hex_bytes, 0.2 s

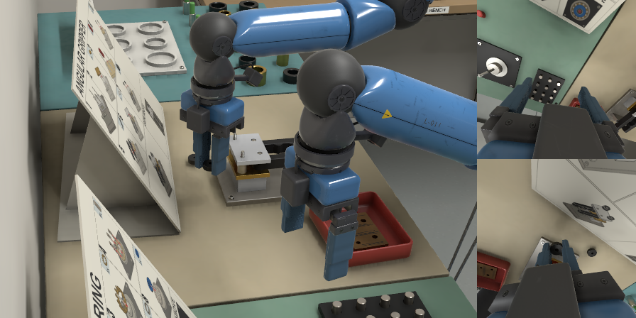R -21 698 1120, -1 100 0, -80 0 60, 24. L 116 607 789, 0 100 0, -45 0 89, 94. Base. Camera 770, 2 52 85, 100 -4 0

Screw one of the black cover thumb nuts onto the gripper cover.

7C97D37647F37F32C7FFB800800800800800800000800800800
